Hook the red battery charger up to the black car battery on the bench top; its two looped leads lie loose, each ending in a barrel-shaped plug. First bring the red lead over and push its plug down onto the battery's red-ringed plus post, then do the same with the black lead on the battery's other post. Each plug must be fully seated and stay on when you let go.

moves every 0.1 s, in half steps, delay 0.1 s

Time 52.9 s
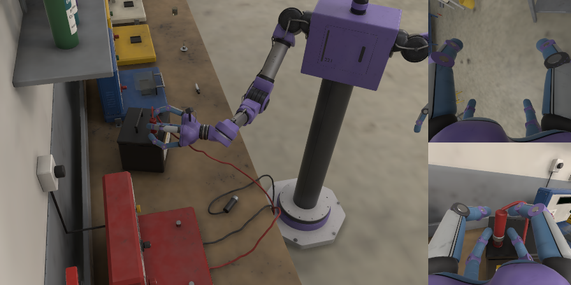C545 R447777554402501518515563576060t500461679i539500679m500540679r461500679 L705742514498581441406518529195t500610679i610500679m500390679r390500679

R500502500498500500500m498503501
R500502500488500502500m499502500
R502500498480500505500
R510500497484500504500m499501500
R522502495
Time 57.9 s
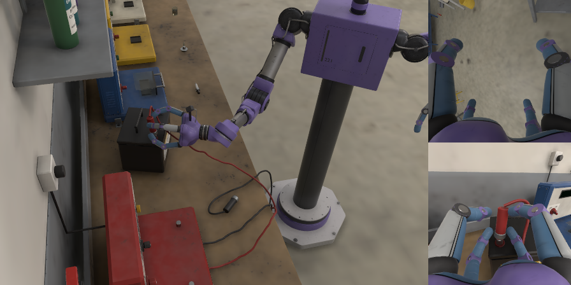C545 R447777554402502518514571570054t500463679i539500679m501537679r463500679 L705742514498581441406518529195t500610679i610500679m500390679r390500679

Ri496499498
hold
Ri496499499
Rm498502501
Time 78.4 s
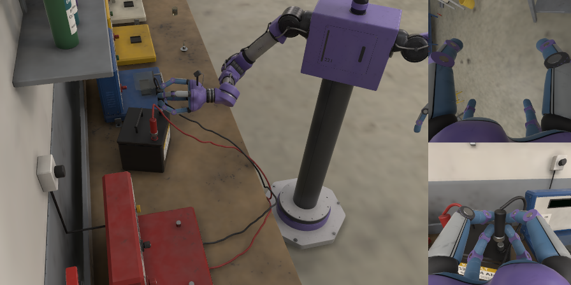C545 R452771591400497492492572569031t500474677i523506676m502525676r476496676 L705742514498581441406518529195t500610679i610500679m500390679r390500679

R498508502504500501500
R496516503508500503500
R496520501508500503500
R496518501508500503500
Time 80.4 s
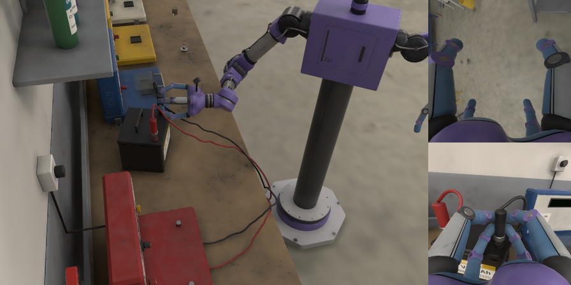C545 R451777592400496492492567574029t500476676i523506677m503525676r477496676 L705742514498581441406518529195t500610679i610500679m500390679r390500679

R502492500
hold
Rt500505498i489493495m497490496r510504496
R500498500t500502499i492493497m497494498r506504498
R500502500t500501500i495493498m497497499r504504499
Rt500499501i496493500m497498500r502503500
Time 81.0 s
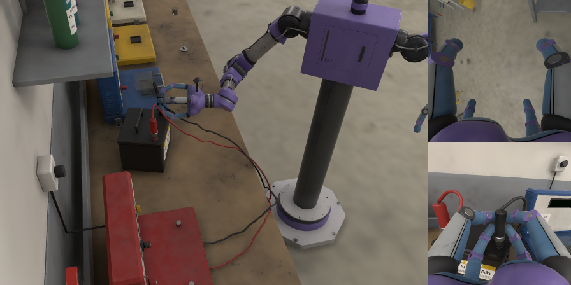C545 R451777592400496492491567574030t500476676i523507677m503526677r477497676 L705742514498581441406518529195t500610679i610500679m500390679r390500679

Ri498493499m497499500r501503500
Rt500499501i498493500m497500501r500503501
hold
R498502500i499493500m497500500
Rm497500500r501503500
hold
Ri499494500r501503500
Ri499496500
Rt500498500i502496501m498502501r499503500
Rt500496500i506496501m498504501r495503500
Rt500494501i509496501m498506501r493503501
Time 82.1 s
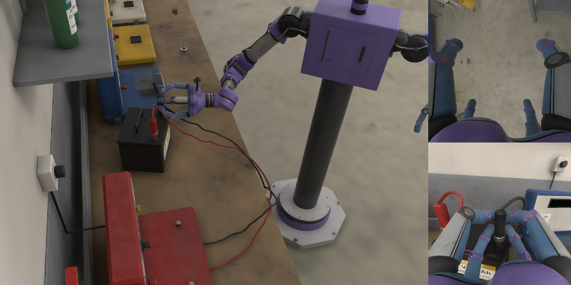C545 R451777592400496492491567573034t500473678i524506678m502527678r474497678 L705742514498581441406518529195t500610679i610500679m500390679r390500679

R496506501500500498500i508496501m498506501r493502501
Rt500497500i506495500m498505501
Ri502497500m498505501r498500500
R500502500498500500500
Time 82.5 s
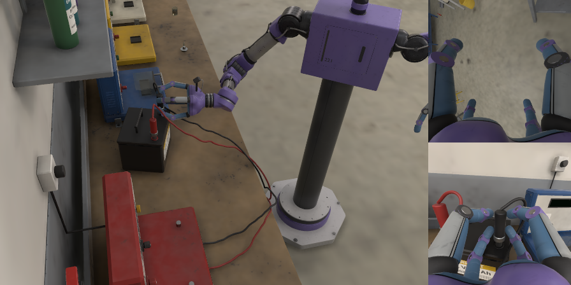C545 R451777592400496492491567573044t500467679i533501679m501531678r467500679 L705742514498581441406518529195t500610679i610500679m500390679r390500679

R500502500496500499500i499500500m498504501
R500502502494500499500m497504501
R500500502494500499500
hold
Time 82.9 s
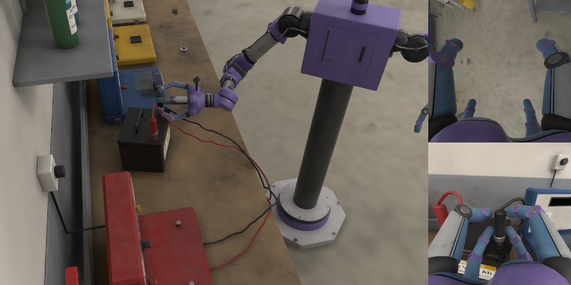C545 R451777592400496492492569572047t500467679i533500679m501533679r466500679 L705742514498581441406518529195t500610679i610500679m500390679r390500679

hold
hold
R506500499
R514498500
R518498502
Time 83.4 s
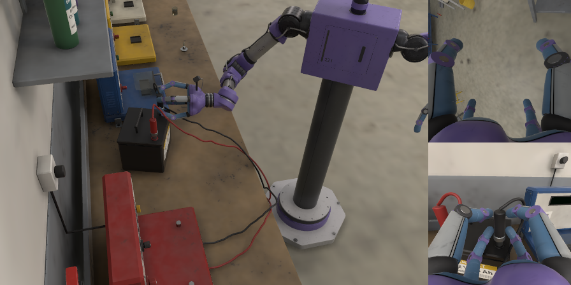C545 R451777592400497492492570571047t500467679i533500679m500533679r466500679 L705742514498581441406518529195t500610679i610500679m500390679r390500679

R520498501
R526496501
R532492500
R546488500m499501501
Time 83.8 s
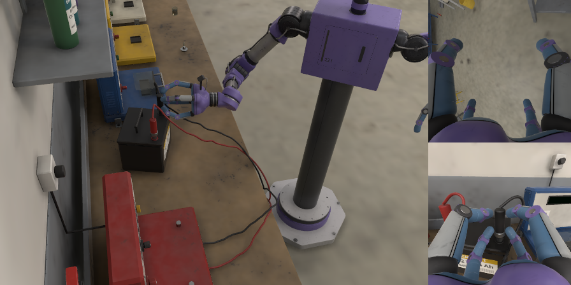C545 R456776592400497492492570571049t500467679i533500679m499535679r466500679 L705742514498581441406518529195t500610679i610500679m500390679r390500679

R558482498500500498500t500494501i507500500m499507501r494500500
R564472499501500490500t500492500i509500500m501507500r492500500
R564466499502500482500t500493500m502505499
R559464500501500476500i504500500
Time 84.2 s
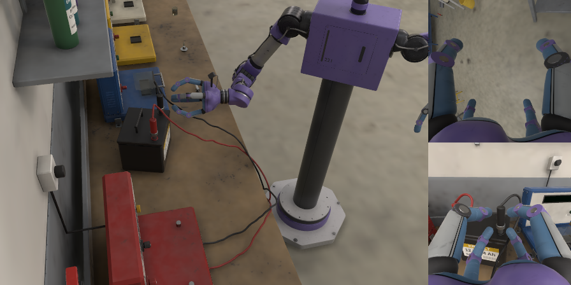C545 R468772592400500492494570571059t500462679i538500679m498540680r462500679 L705742514498581441406518529195t500610679i610500679m500390679r390500679

R552464499501500476500
R538472499501500480500
R526482501500502486500
R512490500501502492500
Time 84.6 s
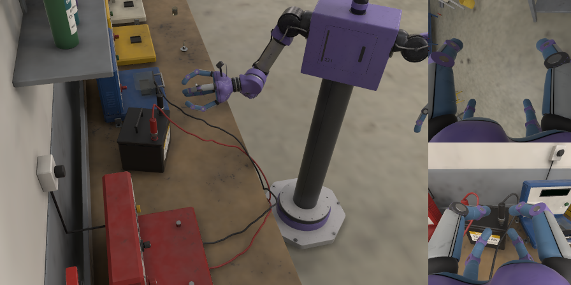C545 R479766593402517491506569572064t500458679i542500679m500542679r459500679 L705742514498581441406518529195t500610679i610500679m500390679r390500679

R506496499
hold
hold
hold
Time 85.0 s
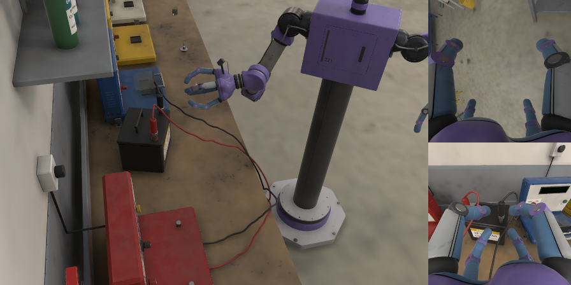C545 R481765593403521492509569572064t500458679i542500679m500542679r459500679 L705742514498581441406518529195t500610679i610500679m500390679r390500679

hold
hold
hold
hold
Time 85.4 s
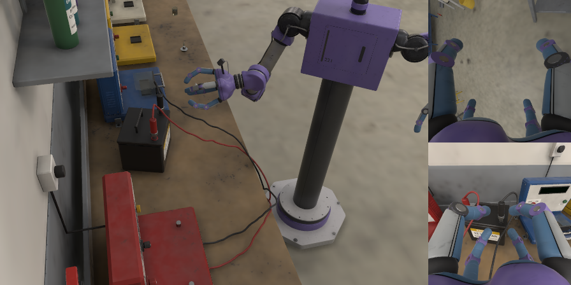C545 R481765593402521492509569572064t500458679i542500679m500542679r459500679 L705742514498581441406518529195t500610679i610500679m500390679r390500679

hold
hold
hold
hold
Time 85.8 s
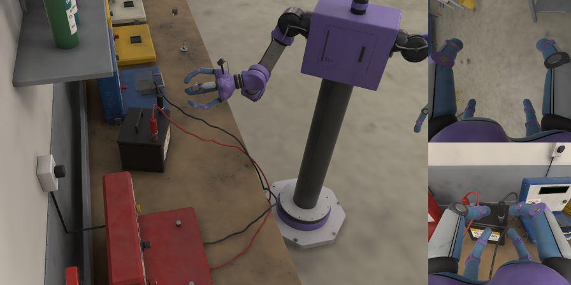C545 R481765593402521492509569572064t500458679i542500679m500542679r459500679 L705742514498581441406518529195t500610679i610500679m500390679r390500679

done
